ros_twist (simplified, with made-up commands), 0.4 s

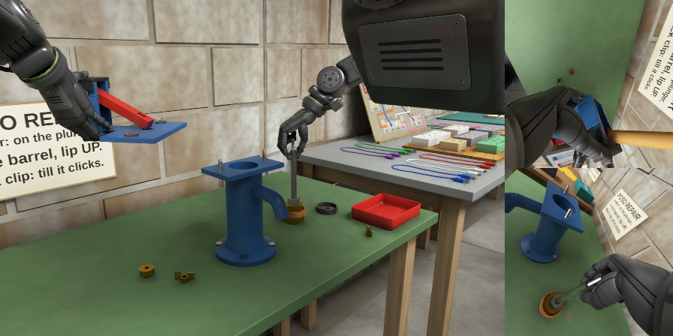R 549 -139 180, 0 0 -100, 48 88 0, 6, tips 11 30 104, 20 51 105, 5 46 103, -8 35 48, -18 35 43. L 518 334 346, 75 -66 -7, 11 1 99, 81, tips 13 10 103, 19 -95 102, 4 -94 105, -9 -96 100, -24 -82 89. Base. Camera -193 462 414, 81 -52 -27, -55 -84 -2

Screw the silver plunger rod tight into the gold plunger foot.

right_twist: {linear: {x: -0.001, y: 0.000, z: 0.000}, angular: {x: 0.01, y: 0.00, z: 0.16}}
right_gripper: {position: 0.000}
right_thumb: {thumb_x: 0.000, thumb_y: 0.000, thumb_z: 0.000}
right_index: {index_x: -0.002, index_y: 0.000, index_z: -0.003}
right_middle: {middle_x: 0.000, middle_y: 0.000, middle_z: 0.000}
right_ring: {ring_x: -0.002, ring_y: 0.002, ring_z: -0.002}
right_little: {little_x: -0.001, little_y: 0.004, little_z: -0.003}
left_twist: {linear: {x: 0.001, y: 0.001, z: -0.006}, angular: {x: 0.05, y: -0.02, z: 0.00}}
left_gripper: {position: 0.077}
left_thumb: {thumb_x: 0.000, thumb_y: 0.000, thumb_z: 0.000}
left_index: {index_x: 0.000, index_y: 0.000, index_z: 0.000}
left_middle: {middle_x: 0.000, middle_y: 0.000, middle_z: 0.000}
left_ring: {ring_x: 0.000, ring_y: 0.000, ring_z: 0.000}
left_little: {little_x: 0.000, little_y: 0.000, little_z: 0.000}
cmd_vel: {linear: {x: 0.000, y: 0.000}, angular: {z: 0.000}}
